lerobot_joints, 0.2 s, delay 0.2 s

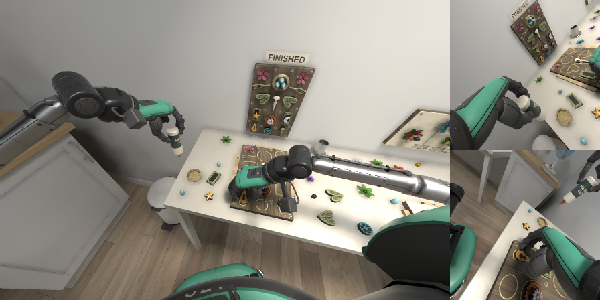R joints 30 73 -51 136 68 -49 -8, 322 -133 40, -1 1 -100, 45 89 0, 27, tips 15 26 125, 24 68 125, 6 68 126, -10 40 66, -21 39 59. L joints 62 48 -51 119 65 -66 16, 479 58 206, 12 -13 -98, -69 70 -18, 28, tips 14 -25 124, 24 -68 125, 6 -69 125, -10 -43 56, -22 -42 51. Torso joints 301. Base. Head -12 42. Camera 112 -17 498, 68 -15 -72, -21 -98 1
{"right_j1.pos": 30.2, "right_j2.pos": 73.3, "right_j3.pos": -50.7, "right_j4.pos": 135.7, "right_j5.pos": 68.3, "right_j6.pos": -48.6, "right_j7.pos": -7.6, "right_grip.pos": 28, "right_thumb_x.pos": 14.6, "right_thumb_y.pos": 26.0, "right_thumb_z.pos": 124.6, "right_index_x.pos": 24.0, "right_index_y.pos": 67.6, "right_index_z.pos": 125.1, "right_middle_x.pos": 6.2, "right_middle_y.pos": 68.4, "right_middle_z.pos": 125.5, "right_ring_x.pos": -10.0, "right_ring_y.pos": 39.8, "right_ring_z.pos": 66.0, "right_little_x.pos": -21.1, "right_little_y.pos": 39.4, "right_little_z.pos": 59.2, "left_j1.pos": 62.1, "left_j2.pos": 48.1, "left_j3.pos": -51.5, "left_j4.pos": 118.8, "left_j5.pos": 64.8, "left_j6.pos": -65.6, "left_j7.pos": 16.4, "left_grip.pos": 29, "left_thumb_x.pos": 14.4, "left_thumb_y.pos": -25.4, "left_thumb_z.pos": 124.1, "left_index_x.pos": 24.2, "left_index_y.pos": -68.0, "left_index_z.pos": 125.1, "left_middle_x.pos": 6.4, "left_middle_y.pos": -68.5, "left_middle_z.pos": 125.2, "left_ring_x.pos": -9.9, "left_ring_y.pos": -42.9, "left_ring_z.pos": 55.5, "left_little_x.pos": -21.7, "left_little_y.pos": -41.7, "left_little_z.pos": 51.0, "t1.pos": 301.0, "forward.pos": 0.0, "left.pos": 0.0, "turn_left.pos": 0.0, "pan.pos": -12.0, "tilt.pos": 42.1}

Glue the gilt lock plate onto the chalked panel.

{"right_j1.pos": 32.9, "right_j2.pos": 74.9, "right_j3.pos": -47.9, "right_j4.pos": 138.2, "right_j5.pos": 72.6, "right_j6.pos": -51.5, "right_j7.pos": -6.5, "right_grip.pos": 28, "right_thumb_x.pos": 14.5, "right_thumb_y.pos": 26.2, "right_thumb_z.pos": 124.5, "right_index_x.pos": 24.0, "right_index_y.pos": 67.7, "right_index_z.pos": 125.1, "right_middle_x.pos": 6.2, "right_middle_y.pos": 68.0, "right_middle_z.pos": 125.5, "right_ring_x.pos": -10.1, "right_ring_y.pos": 39.7, "right_ring_z.pos": 66.0, "right_little_x.pos": -21.2, "right_little_y.pos": 39.4, "right_little_z.pos": 59.0, "left_j1.pos": 62.1, "left_j2.pos": 48.1, "left_j3.pos": -51.5, "left_j4.pos": 118.8, "left_j5.pos": 64.9, "left_j6.pos": -65.6, "left_j7.pos": 16.4, "left_grip.pos": 13, "left_thumb_x.pos": 15.3, "left_thumb_y.pos": -34.1, "left_thumb_z.pos": 122.2, "left_index_x.pos": 23.1, "left_index_y.pos": -64.8, "left_index_z.pos": 124.8, "left_middle_x.pos": 6.3, "left_middle_y.pos": -64.0, "left_middle_z.pos": 123.7, "left_ring_x.pos": -10.0, "left_ring_y.pos": -43.2, "left_ring_z.pos": 55.1, "left_little_x.pos": -21.1, "left_little_y.pos": -40.8, "left_little_z.pos": 51.8, "t1.pos": 301.0, "forward.pos": -0.1, "left.pos": -0.1, "turn_left.pos": 0.0, "pan.pos": -12.0, "tilt.pos": 42.0}
